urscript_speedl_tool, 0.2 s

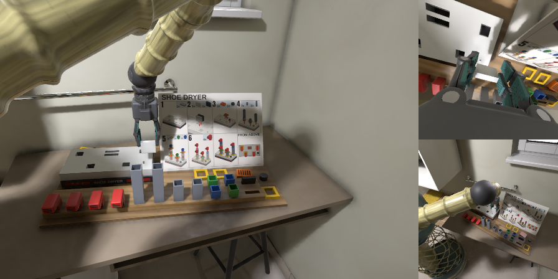R -188 467 777, 1 100 0, 98 -1 18, 49. Camera 633, 3 51 86, 100 -6 0

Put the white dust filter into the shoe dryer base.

speedl(in_tool([0.093, -0.211, 0.006, 0.00, 0.00, 0.00]), a=5)
rq_move(157)
